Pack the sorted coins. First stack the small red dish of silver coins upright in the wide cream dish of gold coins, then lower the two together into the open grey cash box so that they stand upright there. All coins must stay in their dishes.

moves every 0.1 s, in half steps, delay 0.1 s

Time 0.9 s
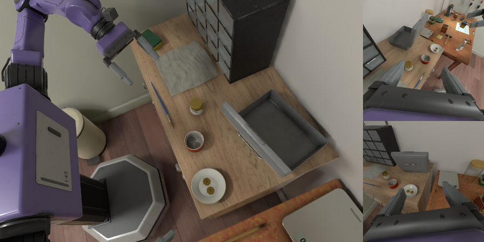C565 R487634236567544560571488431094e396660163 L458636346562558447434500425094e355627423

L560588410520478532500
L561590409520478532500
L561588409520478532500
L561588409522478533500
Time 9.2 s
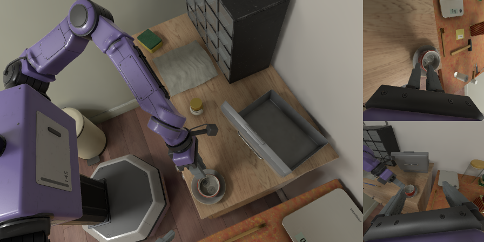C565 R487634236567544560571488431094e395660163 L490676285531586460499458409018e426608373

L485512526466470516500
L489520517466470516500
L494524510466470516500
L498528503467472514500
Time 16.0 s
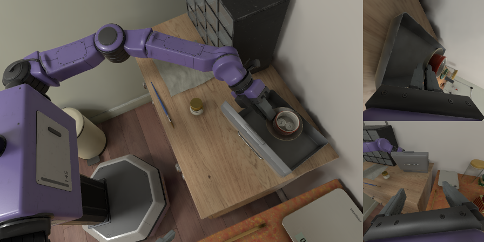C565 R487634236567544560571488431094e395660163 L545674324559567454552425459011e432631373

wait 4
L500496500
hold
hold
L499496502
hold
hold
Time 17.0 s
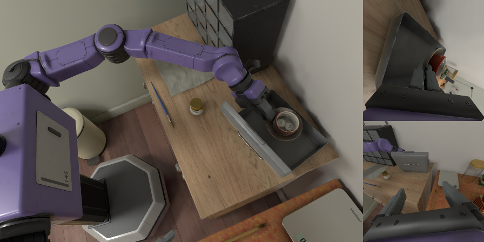C565 R487634236567544560571488431094e395660163 L545674324558567454553426459011e432631373

hold
L498516499500500500500
L498534499503500502500
L498550499504500505500
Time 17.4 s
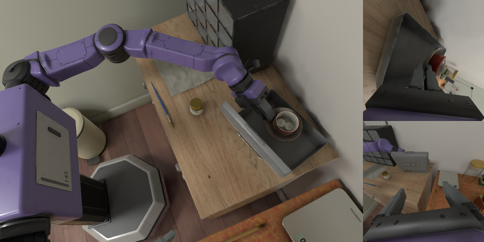C565 R487634236567544560571488431094e395660163 L545676324558568454553426458011e432632372

L500552500504500505500
L500546500504500505500
L500536500
L500526500502500501500
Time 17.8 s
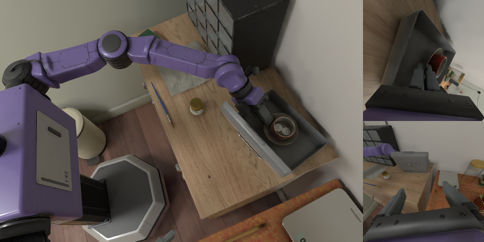C565 R487634236567544560571488431094e395660163 L545683324556570456555429457011e433635370

L500522500502500501500
L500518500
L500516500502500504500
hold
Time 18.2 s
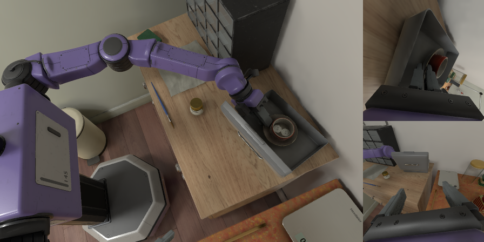C565 R486634236567544560571488431094e395660163 L545686325556570456555429456011e433637369

L498510499
hold
hold
hold
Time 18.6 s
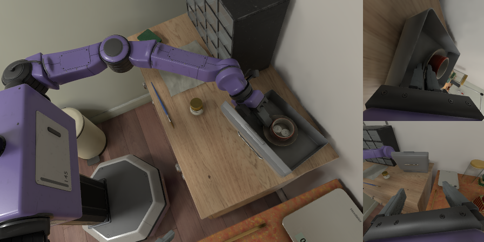C565 R486634236567544560571488431094e395660163 L545687324556571456556429456011e433637368

L500500500500500500500
hold
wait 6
L500500500500500500510
L500500500500500500507
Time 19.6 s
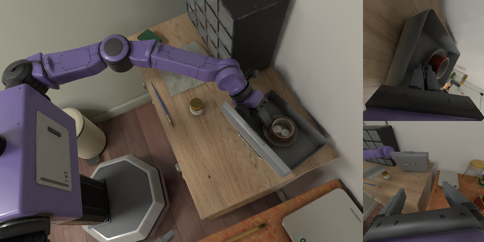C565 R487634236567544560571488431094e395660163 L545687324556571456556429456011e433637368

hold
hold
L499498502
L490490508504500505500
L482474513506500509500
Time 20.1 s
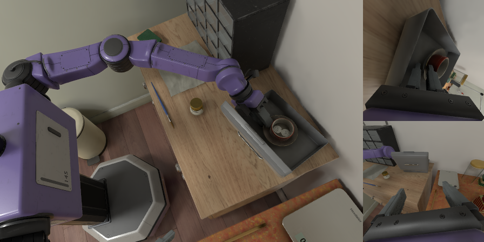C565 R487634236567544560571488431094e395660163 L545687324556571456556429456018e433637368

L481448514510500511500
L484422511512500515500
L481396507515500517500
L473382504516500520540
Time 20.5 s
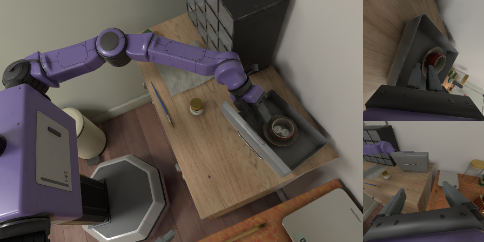C565 R487634236567544560571488431094e395660163 L542680327552575459559434453018e433631370

L461378506514500519540
L451386506514500516540
L455408507510500514536
L463434505508500510500
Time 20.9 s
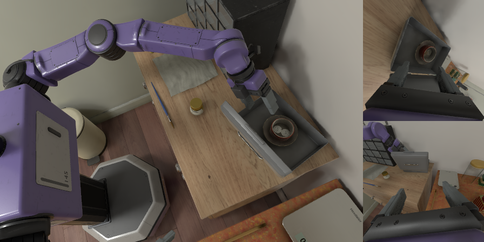C565 R487634236567544560571488431094e395660163 L537660327543584466566445448073e432619367

L479462503
L489480502
hold
hold
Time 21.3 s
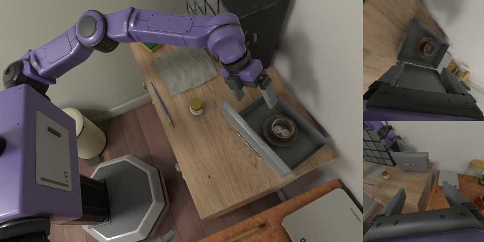C565 R487634236567544560571488431094e395660163 L532652328540586469568450447094e430613367

hold
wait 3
L500502500
hold
hold
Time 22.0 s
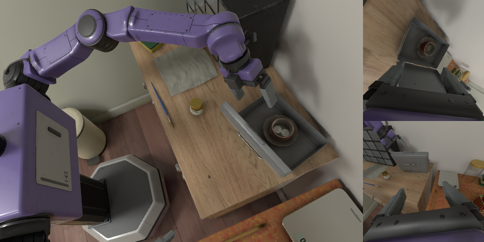C565 R487634236567544560571488431094e395660163 L532651328540586469568450447094e430613367

hold
hold
hold
hold
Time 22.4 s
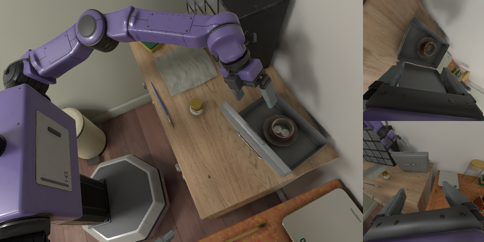C565 R487634236567544560571488431094e395660163 L532652328540586469568450447094e430613367

hold
hold
hold
hold
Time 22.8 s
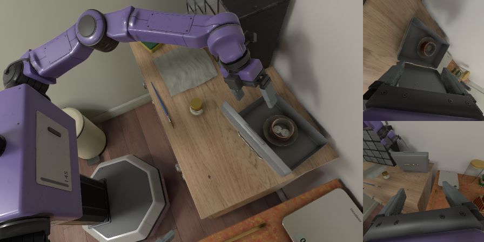C565 R487634236567544560571488431094e395660163 L532652328540586469568450447094e430613367

done
